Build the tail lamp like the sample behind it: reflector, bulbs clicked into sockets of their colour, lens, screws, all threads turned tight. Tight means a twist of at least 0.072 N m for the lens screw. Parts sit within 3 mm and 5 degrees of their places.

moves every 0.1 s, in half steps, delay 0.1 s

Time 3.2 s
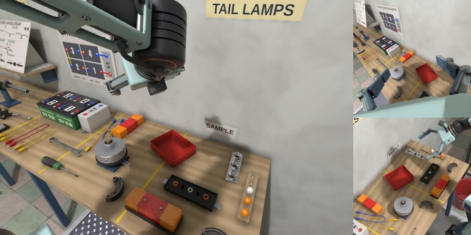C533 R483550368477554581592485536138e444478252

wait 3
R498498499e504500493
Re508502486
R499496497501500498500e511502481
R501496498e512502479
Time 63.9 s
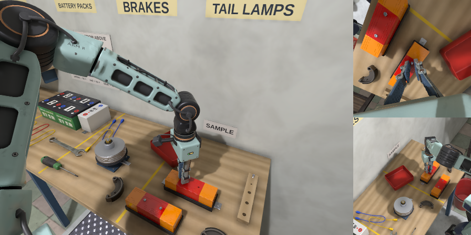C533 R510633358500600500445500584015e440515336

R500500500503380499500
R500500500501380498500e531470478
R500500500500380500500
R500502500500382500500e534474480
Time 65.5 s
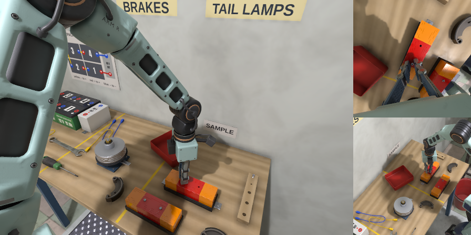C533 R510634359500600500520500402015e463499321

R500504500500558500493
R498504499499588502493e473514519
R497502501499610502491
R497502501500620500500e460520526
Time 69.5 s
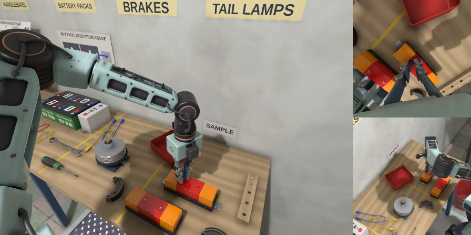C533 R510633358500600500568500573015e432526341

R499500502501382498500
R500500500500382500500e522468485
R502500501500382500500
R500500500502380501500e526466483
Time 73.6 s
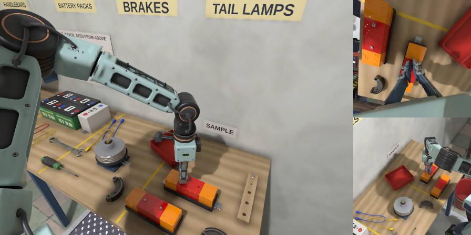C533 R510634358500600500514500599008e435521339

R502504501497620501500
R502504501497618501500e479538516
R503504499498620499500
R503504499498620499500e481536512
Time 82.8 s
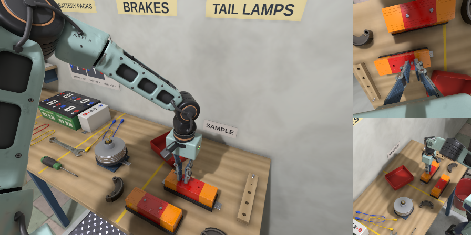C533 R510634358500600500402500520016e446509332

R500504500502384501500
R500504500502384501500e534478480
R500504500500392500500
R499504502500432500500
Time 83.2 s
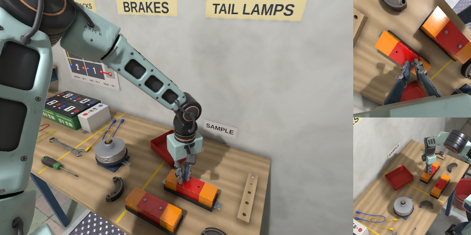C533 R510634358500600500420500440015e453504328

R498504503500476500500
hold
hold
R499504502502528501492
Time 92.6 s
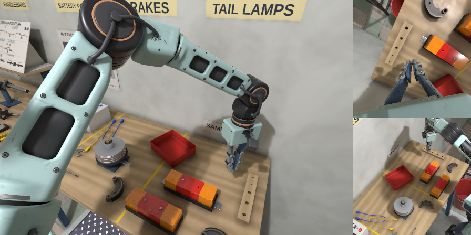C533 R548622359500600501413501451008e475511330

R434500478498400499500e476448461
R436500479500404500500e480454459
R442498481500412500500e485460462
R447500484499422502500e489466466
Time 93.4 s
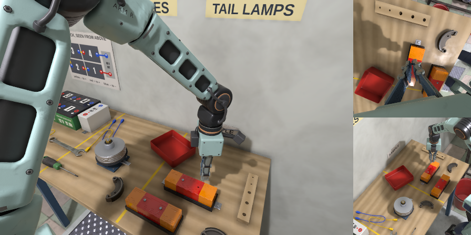C533 R526624352500600500509500400008e469496316

R486522497499478502500
R492516498500490500500
R498508499500496500500
hold
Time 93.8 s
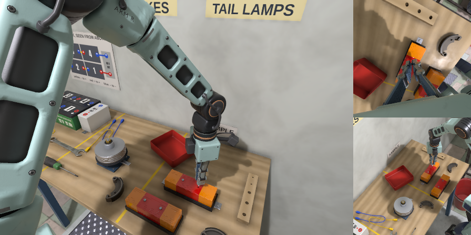C533 R523627351500600500520500402008e469497316

hold
R498504499e507498495
R497508501e513498494
R497508501e512498495
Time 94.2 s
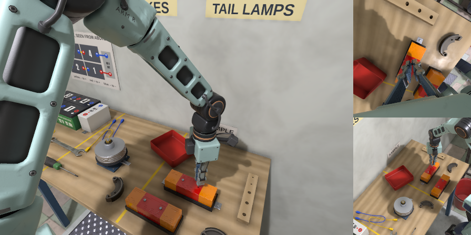C533 R523628351500600500520500402008e471496315

R497508501e509500496
R500508500
R501510498
hold
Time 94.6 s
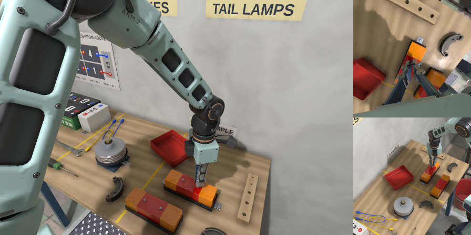C533 R523630351500600500520500402008e472497315

R500502500
hold
hold
R500508500
R500514500e511504501
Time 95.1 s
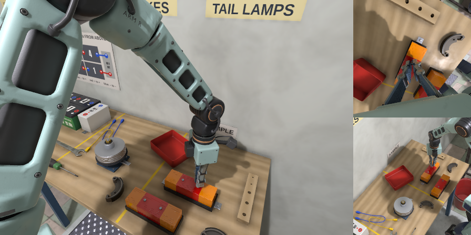C533 R523631351500600500520500402008e473497316

R500516500e514504499
R500514500e514504499
R500512500e509504500
R500508500e505502503
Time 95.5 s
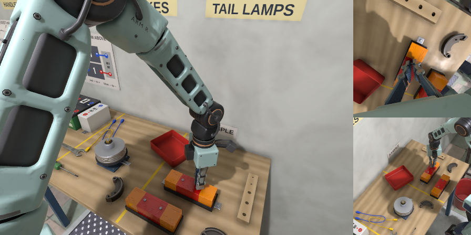C533 R523634351500600500520500402008e475498316

R498506499e503502502
hold
hold
hold
R498502499500526500500
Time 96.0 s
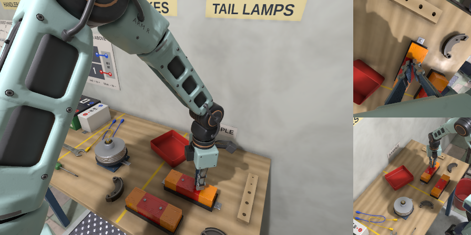C533 R523634351500600500520500402008e476498316

R500502500500558500500
R498502499500588500500
R498504499499606502500e471512527
R499504502499616502500
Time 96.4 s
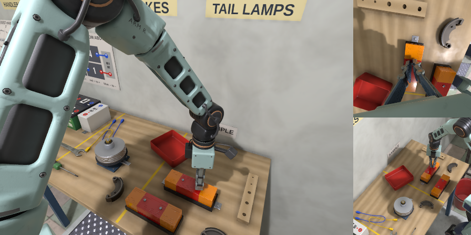C533 R523634351500600501472501404008e472500319

R499504502497620501500
R499504502497620501500e463520532
R499504502500620500500
R499504502500620500500e463524532
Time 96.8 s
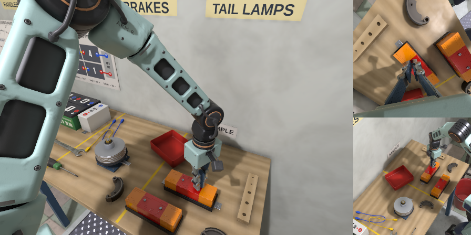C533 R523634351500600500408500461008e465503325

R499504502499620502500
R499504502497618501500
R501504503497618501500e465532533
R501504503500620500500
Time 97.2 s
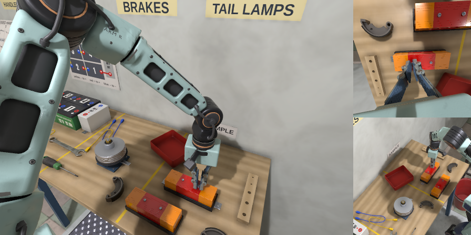C533 R523634351500600500411500546008e457509331

R501504503500622500500e466534531
R502504501500620500500
R502504501498620499500
R502504501497620501500e471540527
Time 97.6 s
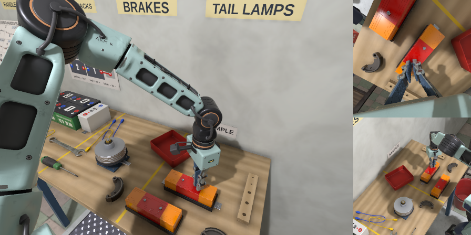C533 R523634351500600500481500598007e451515337

R502504501499620502500
R502504501498620499500e474540525
R502504501498620499500
R501504498498620499500e476540521
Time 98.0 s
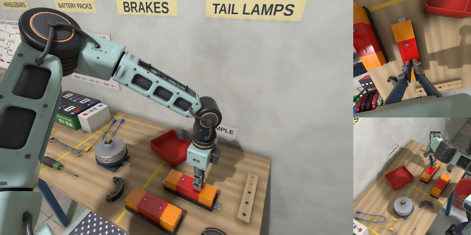C533 R523634351500600500564500577007e446522342

R501504498500620500500
R501504498499620502500e483540518
R501504498499622502500
R501504498497622501500
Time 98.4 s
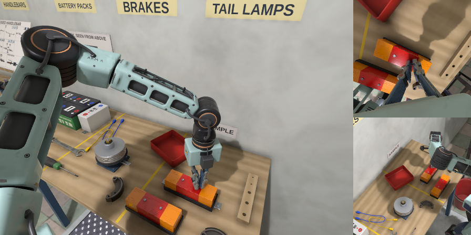C533 R523634351500600501600500499007e442530345

R499504497497612501500e486534513
R498504499497570501500
hold
hold
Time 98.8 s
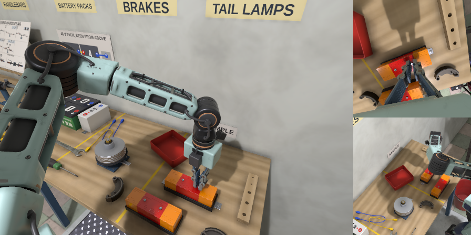C533 R523634351500600500579500439008e440534346

hold
R499500497500474500510
R499498497500444500508
R499496497500414500500e509478492
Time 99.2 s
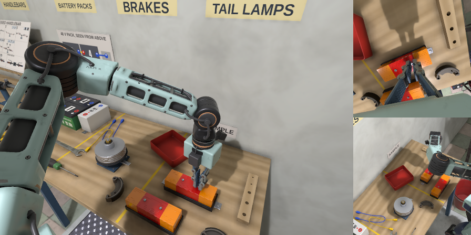C533 R523634351500600500586500450011e441532346

R502496501500392500500
R499498502500382500500e514470487
R500500500501382498500
R500500500501382498500e518468485
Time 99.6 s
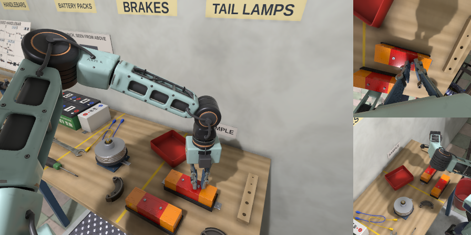C533 R523633351500600500596500527016e443526343

R500498500500382500500
R501500503500380500500e522468482
R500500500500382500500
R500500500500380500500e524468479
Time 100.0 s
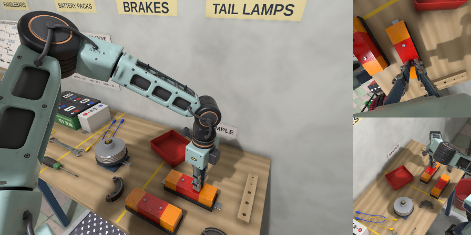C533 R523634351500600500540500591016e448518339

R500500500502382501500
R500502500502380501500e526468478
R500500500501380498500
R500500500501382498500
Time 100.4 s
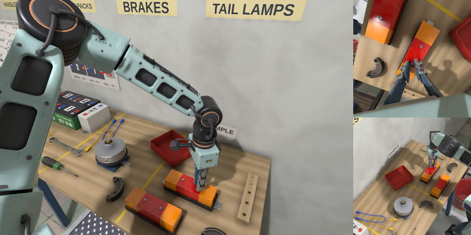C533 R523634351500600500454500589016e454511334

R500500500500382500500e531472474
R500500500500380500500
R500500500500382500500e531476474
R500500500500382500500
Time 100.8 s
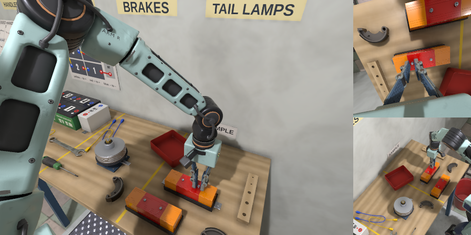C533 R523634351500600500402500521016e461505328

R500502500500380500500e531480474
R500500500503382499500
R500500500502382501500e531484474
R500502500500380500500
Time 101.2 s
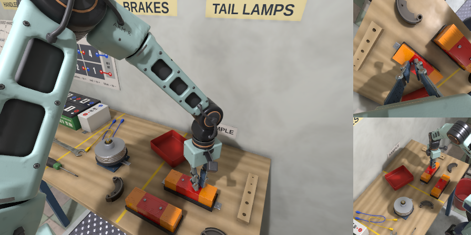C533 R523634351500600500422500437016e468501322

R500506500501380498500
R500504500500382500500
R503506499500390500500e530494480
R503506502500430500500
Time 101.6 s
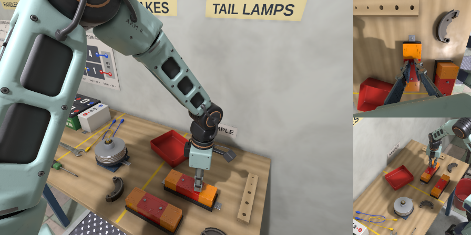C533 R523634351500600500499500400015e475499317

R499506502502476501500
R499506502
hold
R500506500500506500492
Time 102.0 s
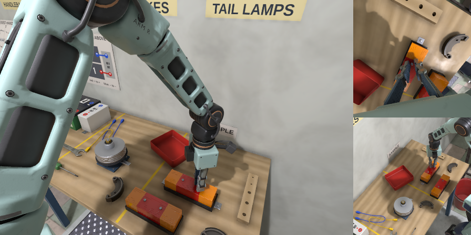C533 R523634351500600500520500402016e476499316

R500504500500528500492
R500504500500556500485
R498502499500586500500e475510523
R498502499499610502500
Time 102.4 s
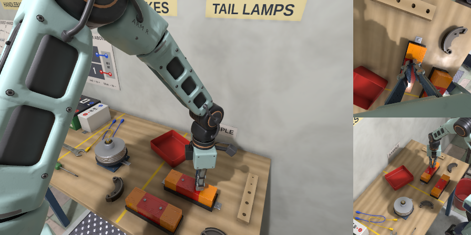C533 R523634351500600500492500400008e473499318

R497502501499620502500
R499504502500620500500e466518531
R499504502500620500500
R499504502499620502500e465522533
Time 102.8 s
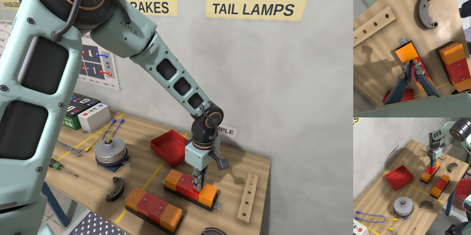C533 R523634351500600500419500441008e466502324

R499504502499622502500
R499504502500620500500
R501504503500620500500e466528531
R501504503499620502500
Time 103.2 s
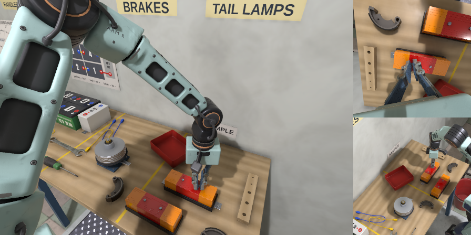C533 R523634351500600500403500526008e459507330

R501504503500620500500e469534531
R502504501500622500500
R502504501499622502500e471538530
R503504502499622502500
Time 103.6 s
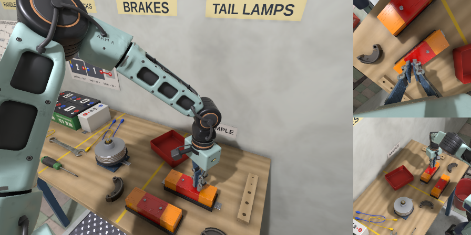C533 R523634351500600500460500591008e452514336

R502504501500620500500e473540526
R503504499500620500500
R503504499500620500500e477540524
R503504499500620500500
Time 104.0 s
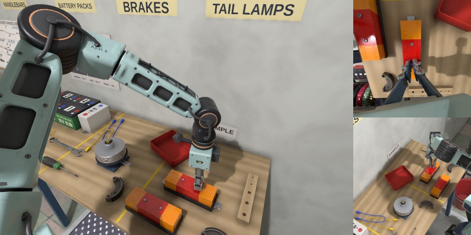C533 R523634351500600500545500589008e446521341

R503504499499622502500
R504504498499620502500e483538518
R502504497499622502500
R502504497497622501500e484538516
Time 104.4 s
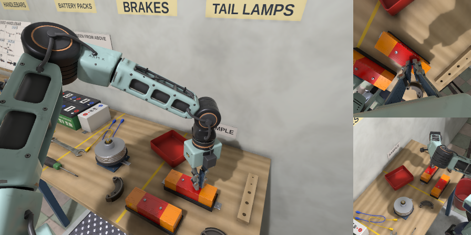C533 R523634352500600500598500521008e443528344

R502504497497620501500
R499504497500612500500e488534514
R499504497500572500500
hold
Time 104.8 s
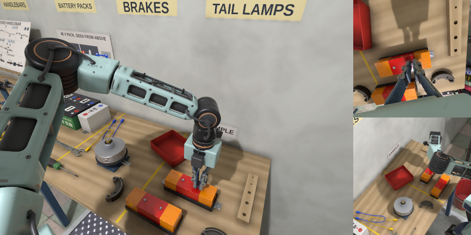C533 R523634351500600501582500443008e440534347

hold
hold
R499500497499474502510
R499496497500444500507
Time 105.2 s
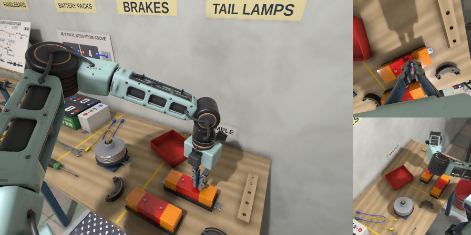C533 R523634351500600501580500440008e440534346

R499494497500412500500e505478491
R500496500500392500500
R501498503500382500500
R500500500501380498500e513466485
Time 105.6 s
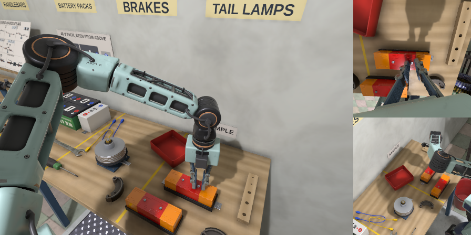C533 R523634351500600500600500504018e443527344

R500500500501380498500
R500500500500382500500e519468483
R500500500500382500500
R500500500500382500500e523468481
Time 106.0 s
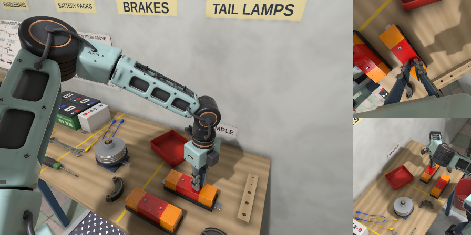C533 R523634351500600500560500580015e447520340

R500500500502380501500
R500500500502382501500e525468480
R500500500501382498500
R499500502501382498500
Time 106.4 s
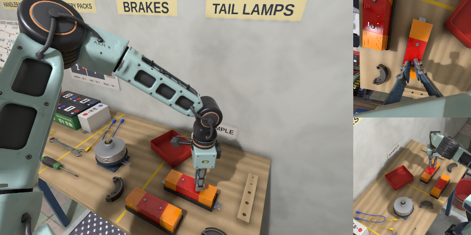C533 R523634351500600500475500597015e452513335

R500500500500382500500e528470475
R500498500500382500500
R500500500500380500500e529474473
R501500498500382500500
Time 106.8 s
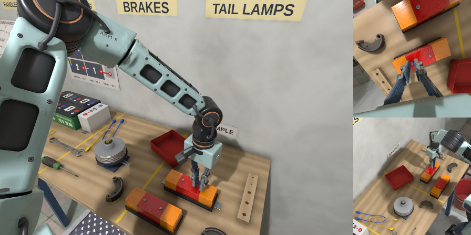C533 R523634351500600500409500542015e459507330

R500500500500382500500e531478474
R500500500503380499500
R500500500503380499500e532480472
R501500498500380500500
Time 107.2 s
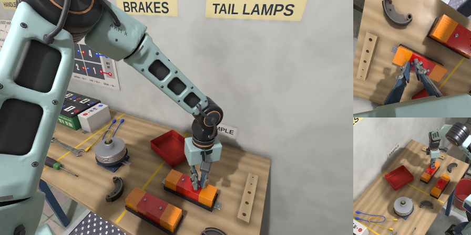C533 R523634351500600500410500456015e466502323

R499502502500382500500
R502504501500382500500
R500504500501382498500e529490477
R500504500501390498500
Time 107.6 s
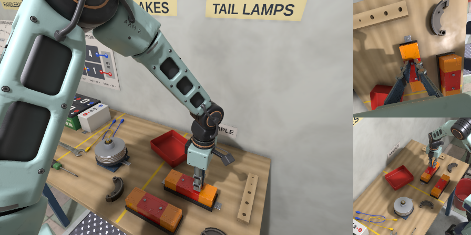C533 R523634351500600500478500402015e474499318

R500504500500432500500
R502504501500474500500
hold
hold
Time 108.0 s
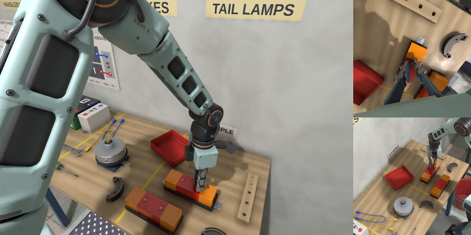C533 R523634351501600500521500402015e476498316

R500504500502530501493
R500504500502560501493
R498504499499588502486e474512525
R497502501499608502500
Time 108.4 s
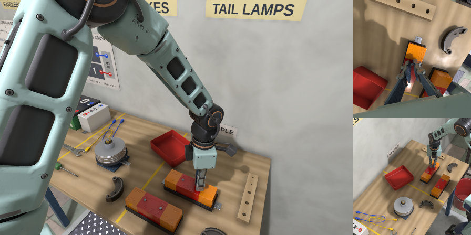C533 R523634351500600501492501400009e473499318

R497502501499620502500
R497502501499622502500e463518532
R499502502500622500500
R499504502498624499500
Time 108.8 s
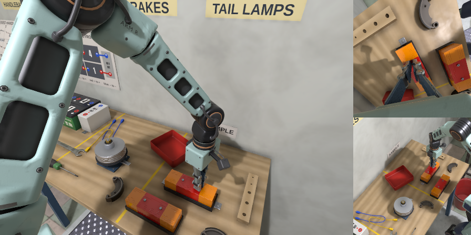C533 R523634351500600500419500441008e466502324

R499504502499622502500e464526535
R499504502499620502500
R501504503499620502500
R501504503500622500500e466532531
